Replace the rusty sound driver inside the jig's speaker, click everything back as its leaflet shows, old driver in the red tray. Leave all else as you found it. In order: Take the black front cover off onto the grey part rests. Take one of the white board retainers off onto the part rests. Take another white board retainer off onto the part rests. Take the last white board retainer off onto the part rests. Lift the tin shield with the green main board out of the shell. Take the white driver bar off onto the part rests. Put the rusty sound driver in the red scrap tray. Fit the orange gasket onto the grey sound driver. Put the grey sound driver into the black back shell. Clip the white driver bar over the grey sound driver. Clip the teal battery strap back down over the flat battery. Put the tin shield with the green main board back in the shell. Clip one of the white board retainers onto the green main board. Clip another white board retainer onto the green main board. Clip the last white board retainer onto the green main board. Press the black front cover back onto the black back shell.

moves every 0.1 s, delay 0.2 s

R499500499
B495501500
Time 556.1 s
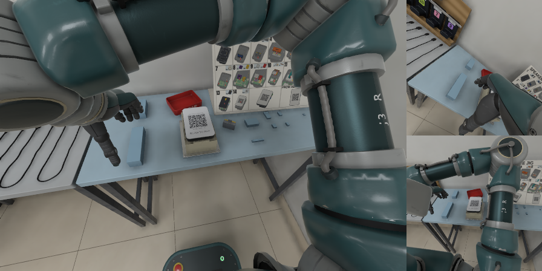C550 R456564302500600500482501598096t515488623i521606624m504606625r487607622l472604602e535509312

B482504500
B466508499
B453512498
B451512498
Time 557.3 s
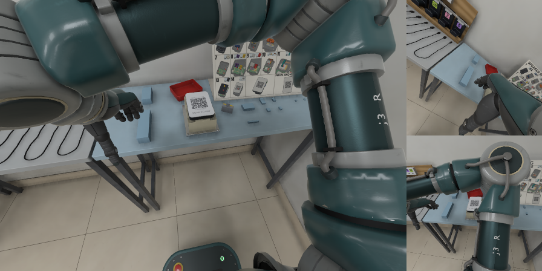C550 R456565302500600499482501598096t515488623i521606624m504606625r487607622l472604602e536510311

hold
hold
hold
R499496499e500496500
R499488499e500488500
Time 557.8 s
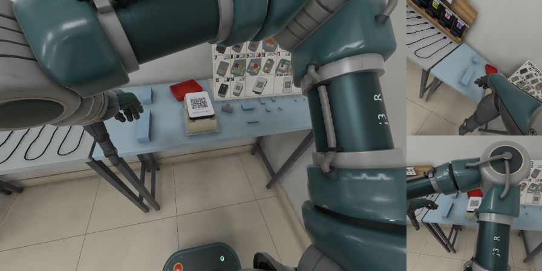C550 R456564302500600499482501598096t515488623i521606624m504606625r487607622l472604602e535510312

R499478498e501480500
R500473498e501477500
R500472499e501476500
R500474499e501476500
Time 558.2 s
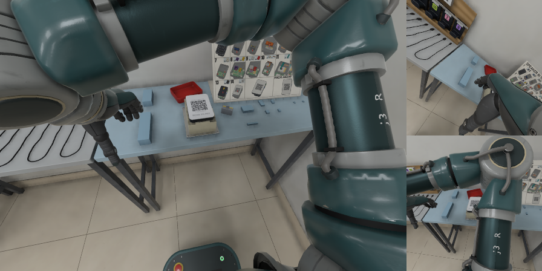C550 R456564302500600499482501598096t515488623i521606624m504606625r487607622l472604602e536509311

R499477499e500477500
R499482499e499480501
R499490499e499487502
hold
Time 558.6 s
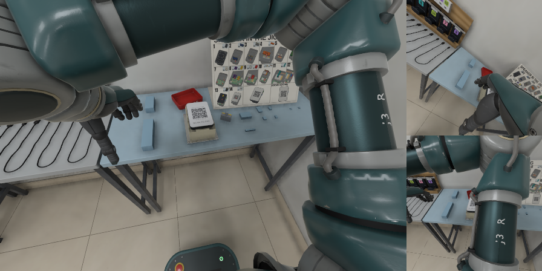C550 R456563302500600499482501598096t515488623i521606624m504606625r487607622l472604602e536509311

hold
hold
hold
hold
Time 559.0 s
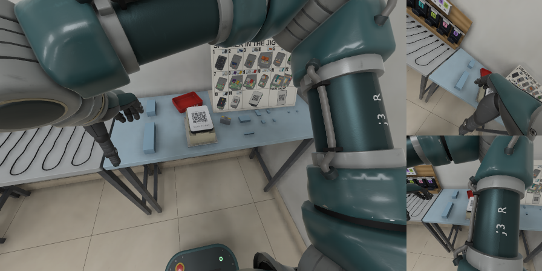C550 R456565302500600499482501598096t515488623i521606624m504606625r487607622l472604602e535510312

hold
Ri501500500r500495501
Rm501500500r500472499l501485506
Ri502500500m502500500r501440477l505454502
Rr502441452l507436478
Rr504465447l506452454
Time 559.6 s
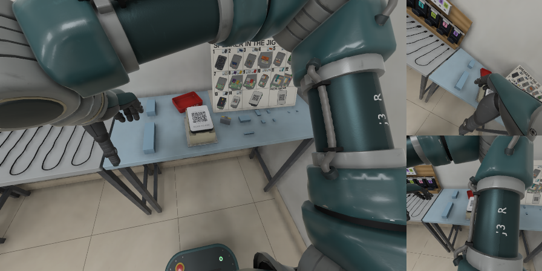C550 R456564302500600499482501598096t515488623i522605624m504606625r487598623l472602604e535510312

Rr503491467
Rr500500488l501499479
Rl500502494
R502501503500497500500r500500498l500501497
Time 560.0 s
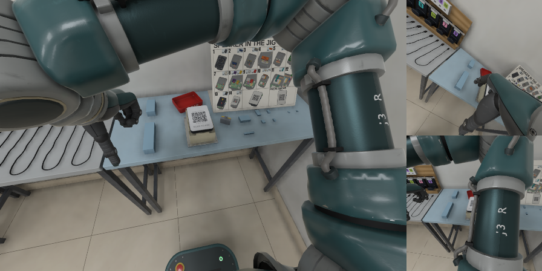C550 R456564302500600499482501598096t515488623i523606624m506606625r490540570l478538567e535510312

R508504513500490500500r500500499
R514506522500483500500
R517507527500479500500l501500499
R517507527501479500500
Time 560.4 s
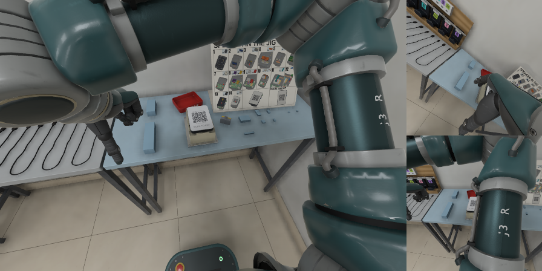C550 R457565304501600499477501597096t515488623i523606624m506606625r490540566l478539561e539511313

R516507527501479500500
R516507527501479500500
R516507527500479500500
R516507527500479500500e538525497
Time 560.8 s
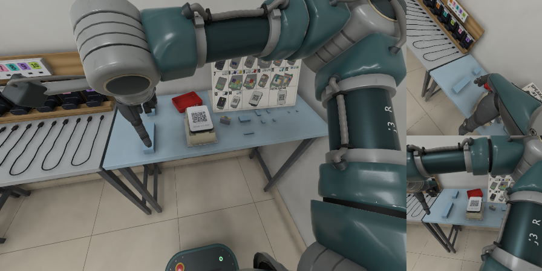C550 R464568315501600500450501587096t515488623i523606624m506606625r490540566l479539560e556522316

R516507527500479500500e534523495
R516508526501479500500
R516507526501479501500
R516507527501479500500
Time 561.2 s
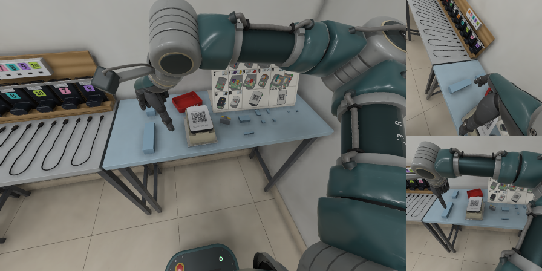C550 R470571326501600499427501569096t515488623i523606624m506606625r490540566l479539560e570532316

R516507527500479500500
R516508527500479500500
R516508527500479500500
R517508526501479500500
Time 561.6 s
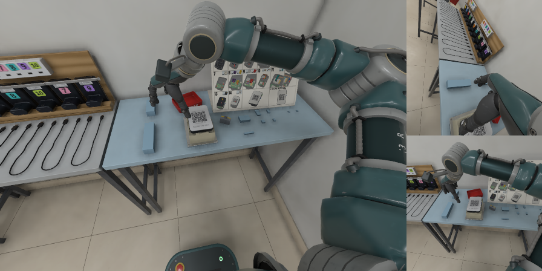C550 R477574337501600500411501545096t515488623i523606624m506606625r490540566l479539560e578541314

R516507526501479500500
R516507526501479500500
R516507526500479500500e492508505
R515507525500479500500e488507507
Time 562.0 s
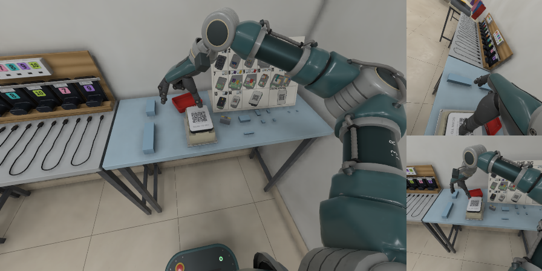C550 R483577348500600500402500518096t515488623i523606624m506606625r490540566l479539560e580548314

R514506523501481500500
R511505518501485500500
R506503509501491499500
hold
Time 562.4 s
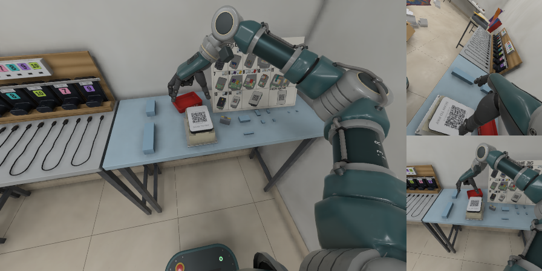C550 R490580358499600500401499489096t515488623i523606624m506606625r490540566l479539560e576552316

hold
R499499499500501500500
hold
hold
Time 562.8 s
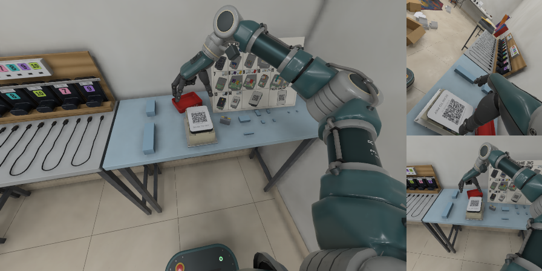C550 R492581361500600500402500481096t515488623i523606624m506606625r490540566l479539560e574552317

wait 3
R498499498
hold
hold
R499499499
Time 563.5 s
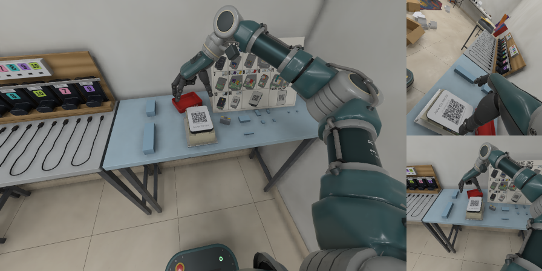C550 R491581361500600500402500482096t515488623i523606624m506606625r490540566l479539560e574553317

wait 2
R503515498
R507532498
R511545498
R511546498e513518493
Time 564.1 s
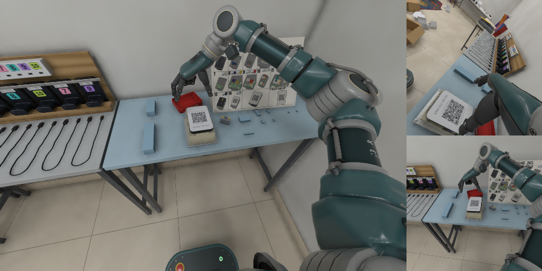C550 R492582361500600500402500482096t515488623i523606624m506606625r490540566l479539560e575553317

R508541497e510515494
R505532498e506512496
R502522499e502511498
R500515500e500509499
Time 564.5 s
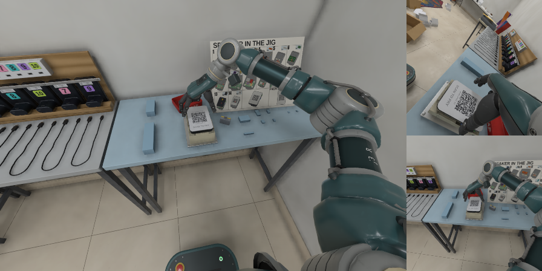C550 R496600360500600500402500482096t515488623i523606624m506606625r490540566l479539560e579561315

hold
R499502498
hold
Rt500505501i500492501m500495500
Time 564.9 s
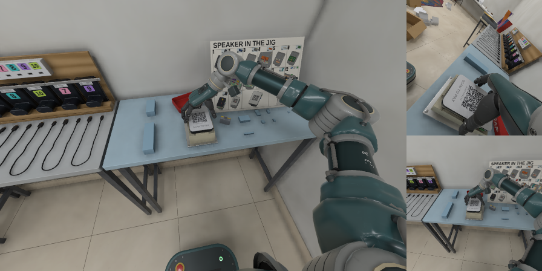C550 R496607360500600500402500482096t515488623i523606624m506606625r490540566l479539560e580564314

hold
Rt500504501i501493501m500495500
Rt500507500i501500500m500495500
Rm500495500
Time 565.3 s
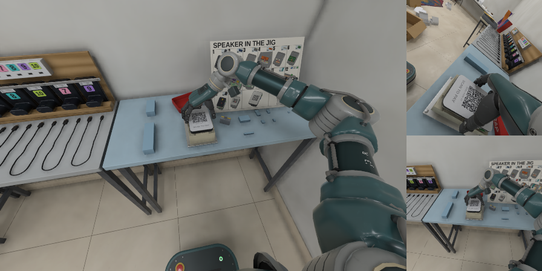C550 R496607360500600500402500482095t515492624i523600625m506603625r490540566l479539560e580564314

Rm500495500
Rt500501500i500498500m500499500
Rt500518502i499489502m500491501r500500498l500500498
Rt501536499i499480502m500482499r500500497l500500497
Rt503549494i498474502m500474498
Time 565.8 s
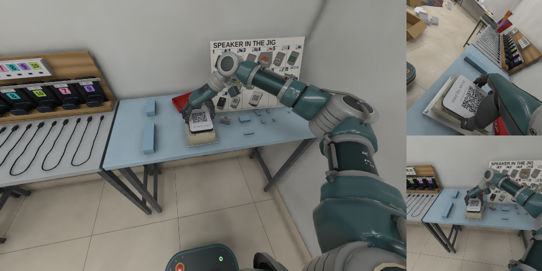C550 R496607360500600500402500482088t515497624i524600625m506600625r490540566l479539560e580564314

R499499499500498499500r500500497l501500497
R499499499500494499500t503548493i498473501m500474498r500500497
R498499499500491500500i499473501l501500498
R498500499501490500500r500500497l500500498
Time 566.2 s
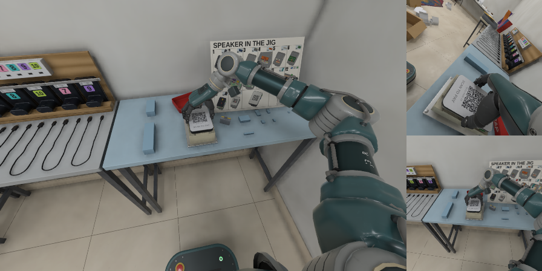C550 R496607360500600500402500481083t515500625i523599625m506599625r490540563l479539557e580564314

R498500498501491500500
R498500498500492500500t500548492r500500497l500500498
hold
Rt499548492r500501498l500501498
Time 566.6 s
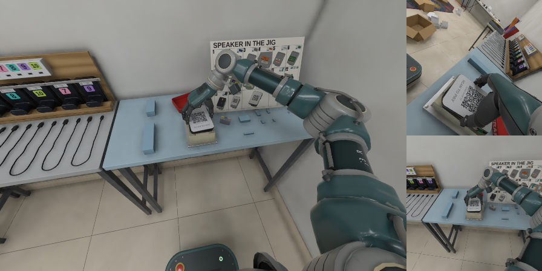C550 R496607360500600501405500470083t517500625i523598625m506598625r491540560l479539554e577564316

hold
hold
R500500498500505500500t498542495i500478501m500479498r499501499l500501499
R501499499500510500500t498537497i500480502m500481499
R501498499500512500500t498534498i500482502m500483499r499501499l500501499
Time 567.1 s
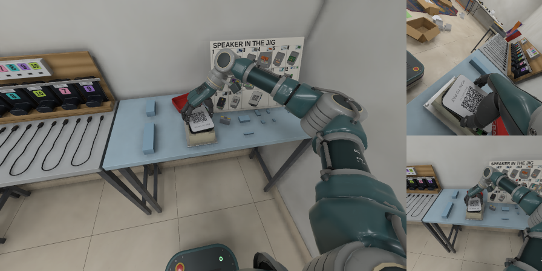C550 R496607360500600500406500466083t517500625i523598625m506598625r491541557l479540552e576565316

R501497499500510500500t501531499i499484502r500502499
R500495499501507500500t502529499m500484499
R500492499t502528500i499486502m499485500
R499490499t503525500i499488501m499487500
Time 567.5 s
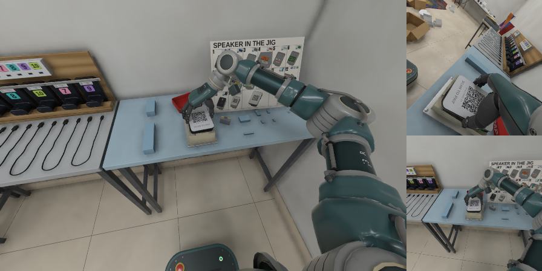C550 R496606360500600500402500480084t513499624i525598625m507599625r490542556l478542551e579565314

R499490499
R499492499
hold
hold
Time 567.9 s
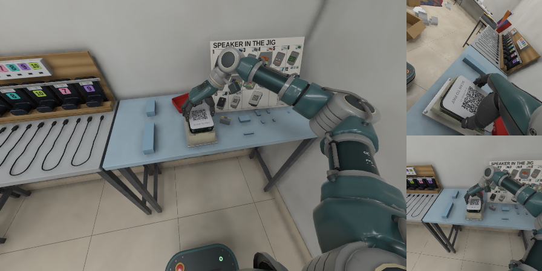C550 R496603360500600501402500482084t514499624i524598625m506598625r490543556l478542551e580563314

hold
hold
R491496497e494495504
R481493494
R465493490
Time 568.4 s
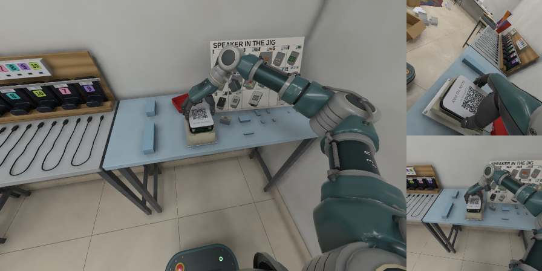C550 R496602360500600501402500482084t515499624i524598625m506598625r490543556l478542551e580563314

R454497487
R446499485
R444499484501500500500e466497513
R445499484e464496512
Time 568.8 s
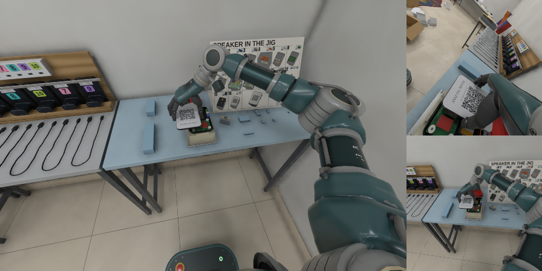C550 R482601357500600500402500482084t515499624i524598625m506598625r490543556l478542551e573562318

R445499484e461495511
R445500485e459498509
R447504485501500501500e460500507
R459518488
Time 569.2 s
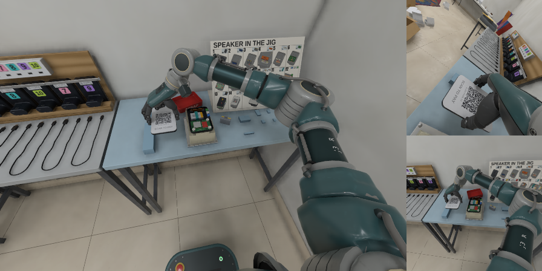C550 R460600351500600501402500482084t515499624i524598625m506598625r490543556l478542551e559560323

R474531492t502525500i499487502
R488536496
R495531499
R499522499
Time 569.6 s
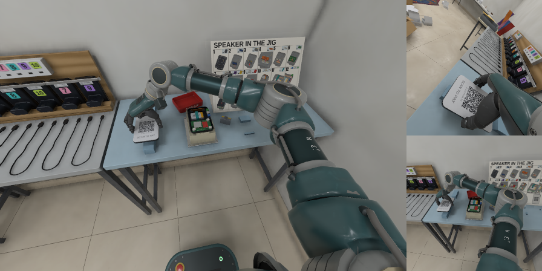C550 R446608347499600502402500482084t515499624i524598625m506598625r490543556l478542551e546562325

R500514499
R500506499
hold
hold
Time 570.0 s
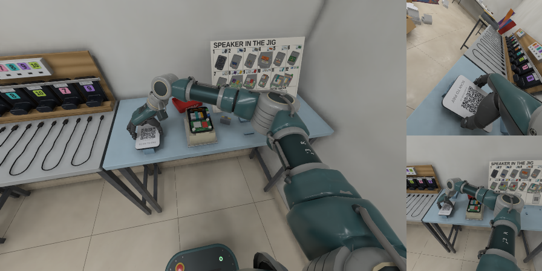C550 R446617347499600502402499482084t516499624i524598625m506598625r490543556l478542551e545568324

Rt501519501i499490501m500490500
Rt500506501i500497501m500497500
Rt500499500i500501500m500501500
Rt500499500i500502500m500502500
Rt500499500i500502500m500502500
Rt500499500i500502500m500502500
Rt500494499i500505499m500505500r500499501l500499501
Rt500493499i500504499m500505500r500499502
Ri500502500m500503500r500498506l501498505
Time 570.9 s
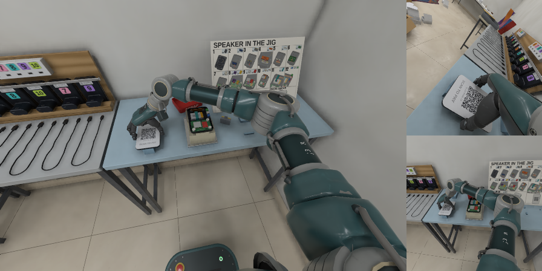C550 R446617347499600502402499482091t516496624i524602625m506601625r490543556l478542551e545568324

Rr500499504l501499504
Rt499500500l501498504
Rr500498503l500499504
Rr500498503
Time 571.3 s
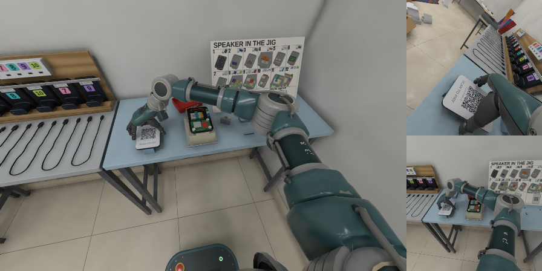C550 R446617347499600502402499482096t516489623i524605625m506605625r490541561l479540555e545568324

Rr500499503
Rr500500502
hold
Rr500501501
Rr500501501l500500501
hold
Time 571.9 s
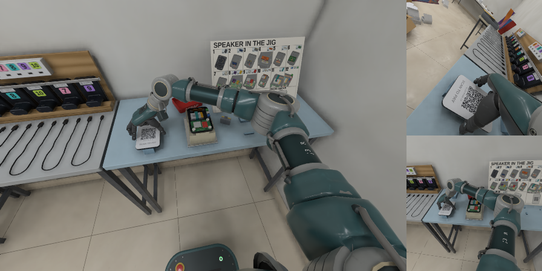C550 R446617347499600502402499482096t515489623i524604625m506605625r490540565l478539559e545568324

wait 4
R499495499
R499489499
R499482498e499487502
R500481498e499487502
R500486499
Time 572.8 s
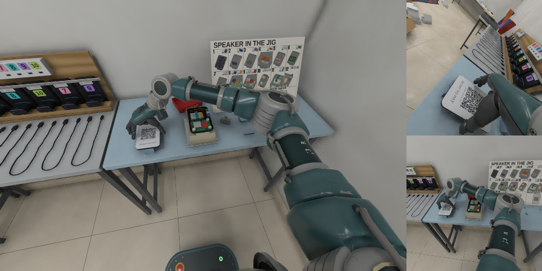C550 R446615347499600502402499482096t515489623i524604625m506605625r490540566l478539560e545567324

hold
hold
hold
hold
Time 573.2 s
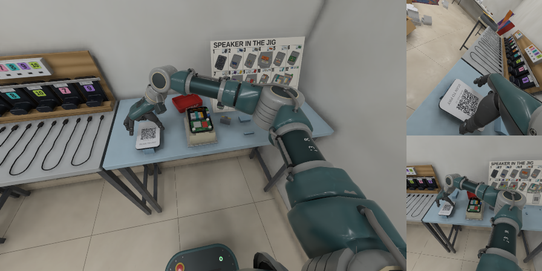C550 R446610347499600502402499482096t515489623i524604625m506605625r490540566l478539560e546564324

Ri499500500m500498500
Rt500499500i497500500m499483499
Ri494501499m499454484
Rt500499500i493501499m500446465
Ri494501499m501459453
Rm502482464
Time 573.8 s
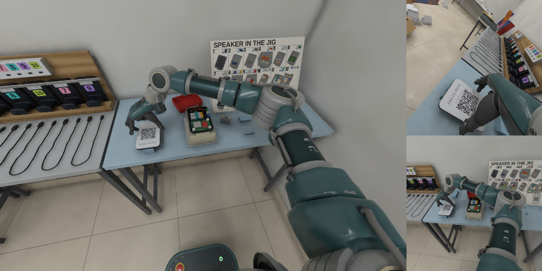C550 R446610347499600502402499482085t515488623i520604625m505572618r490540566l478539560e546564324

hold
hold
hold
R507487500500501500500t500505501i500494501
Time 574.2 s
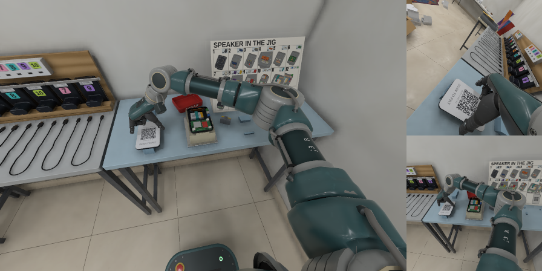C550 R446610347499600502402499482070t515488623i515603625m507544575r490540566l478539560e546564324

R517476502500502499500t500510501i500489501
R533477506500503499500t500512501i500489500
R546489508500504499500t500511499
R553496511500504499500t500511494i500493491e544497491
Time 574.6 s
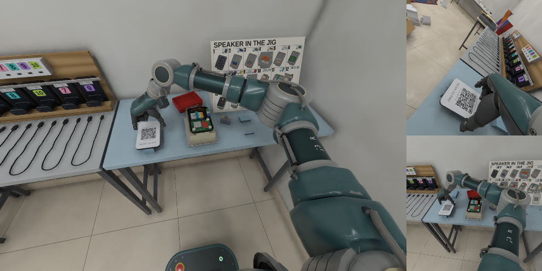C550 R450604348500600502401500484058t515495624i515594627m507543575r490540566l478539560e548561324

R554497511500504499500t500512486i500489483
R553497511499504498500t501511484i501489484
R553498510499505498500t501509488i501490490
R552497510499505498500t501511494i501490497
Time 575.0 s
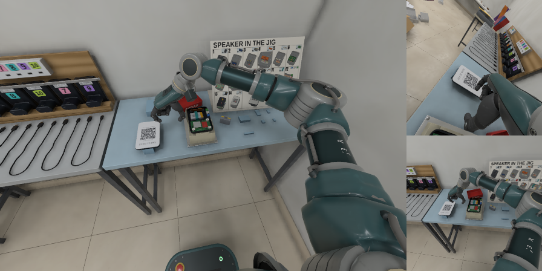C550 R471602352501600502401501490036t515511616i515580614m507543575r490540566l478539560e564560321

R552497510500505499500t501510497i501490499e535498483
R550497510500504499500t501511499i501495500e530497484
R546498509499504499500i501495500e527497484
R533504507t500500499i501495498m500500499l501501499
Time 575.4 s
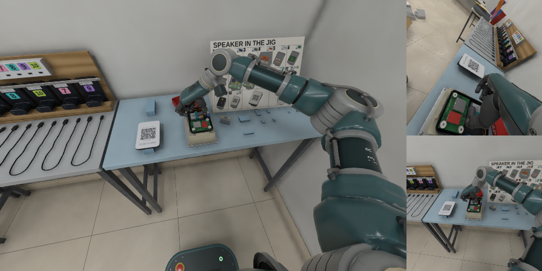C550 R492601357502600501400502496018t517523606i517569608m507543575r490540566l478539560e579560315

R519510504500501499500t499493500i500498500m499500500l501500500
R506508501t500498500i500499500
R501503499t501502501
Rt501504500
